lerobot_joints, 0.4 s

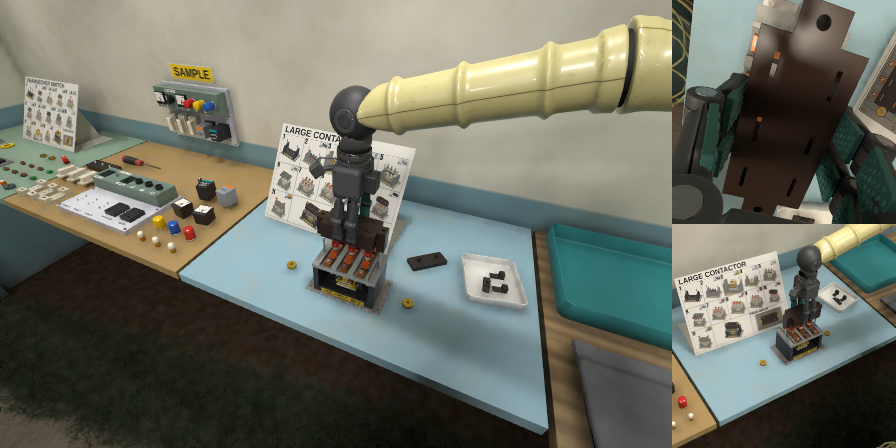R joints 124 13 69 102 -59 -74 -4, 628 142 192, 0 0 -100, 99 -14 0, 60. Torso joints 566. Base. Camera 133 25 579, 76 23 -60, 29 -96 0
{"j1.pos": 124.3, "j2.pos": 13.2, "j3.pos": 69.3, "j4.pos": 102.3, "j5.pos": -58.9, "j6.pos": -73.5, "j7.pos": -3.8, "grip.pos": 53, "t1.pos": 566.3, "forward.pos": 0.0, "left.pos": 0.0, "turn_left.pos": 0.0}

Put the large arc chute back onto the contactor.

{"j1.pos": 123.9, "j2.pos": 12.9, "j3.pos": 68.7, "j4.pos": 102.5, "j5.pos": -59.2, "j6.pos": -72.8, "j7.pos": -3.7, "grip.pos": 46, "t1.pos": 566.3, "forward.pos": 0.1, "left.pos": 0.0, "turn_left.pos": 0.0}
